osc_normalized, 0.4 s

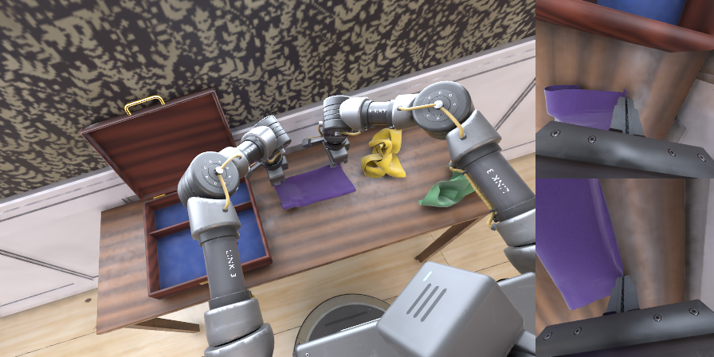R 619 -88 21, 0 0 -100, 100 -1 0, 2. L 619 112 21, 1 0 -100, 100 -1 1, 2. Base. Camera 128 145 883, 51 -1 -86, -26 -95 -15

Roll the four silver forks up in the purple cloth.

[0.001, 0.000, -0.002, 0.000, 0.000, 0.000, 0.70, 0.001, 0.000, -0.002, 0.000, 0.000, 0.000, 0.69, 0.000, 0.000, 0.000]
